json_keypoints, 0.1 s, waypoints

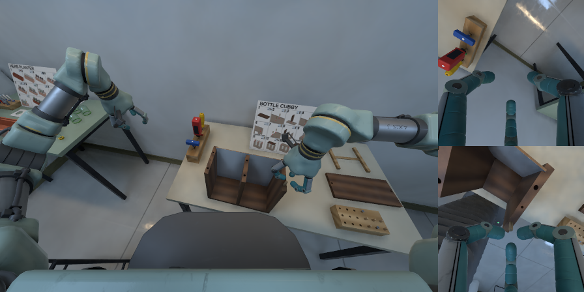R 340 -232 287, 0 0 -100, -21 -98 0, 22, tips 0 -19 133, 16 9 132, -16 10 133. L 570 342 351, 31 0 -95, -76 60 -24, 60, tips 0 38 147, 33 -19 147, -33 -19 147. Base. Head 0 49. Camera 104 0 729, 66 0 -75, 0 -100 0
{"right": {"points": [339.6, -232.3, 406.5, 344.2, -211.6, 286.5, 335.2, -252.6, 286.5], "thumb": [0.0, -19.2, 132.7], "index": [16.3, 9.2, 132.0], "middle": [-16.4, 9.6, 132.5]}, "left": {"points": [533.5, 341.6, 465.5, 539.8, 366.1, 341.6, 600.6, 318.3, 360.8], "thumb": [0.0, 38.2, 146.6], "index": [32.8, -19.0, 146.6], "middle": [-32.5, -18.8, 146.8]}, "base": [0.0, 0.0, 0.000], "head": [0.001, 0.851]}

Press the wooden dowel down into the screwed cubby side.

{"right": {"points": [341.5, -232.5, 404.0, 344.8, -211.9, 284.1, 335.9, -252.1, 284.0], "thumb": [0.0, -18.5, 131.7], "index": [16.6, 9.3, 132.1], "middle": [-16.0, 9.9, 132.3]}, "left": {"points": [533.9, 341.8, 465.7, 539.8, 365.6, 341.6, 600.5, 317.6, 361.0], "thumb": [0.0, 38.2, 146.5], "index": [32.6, -19.1, 146.5], "middle": [-32.6, -18.9, 146.7]}, "base": [-0.1, 0.7, 0.000], "head": [0.014, 0.849]}
